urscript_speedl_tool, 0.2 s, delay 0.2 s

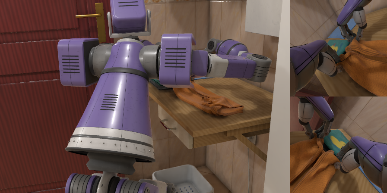R 217 425 1478, -12 98 13, -66 -17 73, 3, tips 15 41 123, 21 58 125, 4 59 124, -12 54 122. L 110 425 1438, 5 99 16, -28 17 -94, 2, tips 16 -42 122, 21 -59 125, 4 -58 125, -12 -55 121. Base. Camera 1268, -2 33 94, 100 5 0

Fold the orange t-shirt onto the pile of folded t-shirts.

speedl(in_tool([-0.010, 0.050, -0.081, -0.30, 0.01, 0.07]), a=5) # right
rq_move(255) # right
set_thumb([0.000, 0.000, 0.000]) # right
set_index([0.000, 0.000, 0.000]) # right
set_middle([0.000, 0.000, 0.000]) # right
set_ring([0.000, 0.000, 0.000]) # right
speedl(in_tool([-0.022, -0.039, -0.086, 0.28, -0.02, -0.08]), a=5) # left
rq_move(255) # left
set_thumb([0.000, 0.000, 0.000]) # left
set_index([0.000, 0.000, 0.000]) # left
set_middle([0.000, 0.000, 0.000]) # left
set_ring([0.000, 0.007, 0.000]) # left
set_base([0.000, 0.000, 0.00])
